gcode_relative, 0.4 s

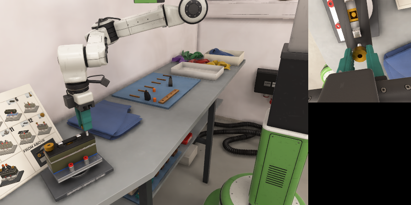R 501 493 1019, -1 -1 -100, 95 -32 0, 26. Base. Camera -35 934 1397, 47 -78 -42, -86 -50 -3

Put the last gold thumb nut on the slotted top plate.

G91 G1 X0.0 Y-0.1 Z-10.8 A0.0 B0.0 C0.0 S0.0
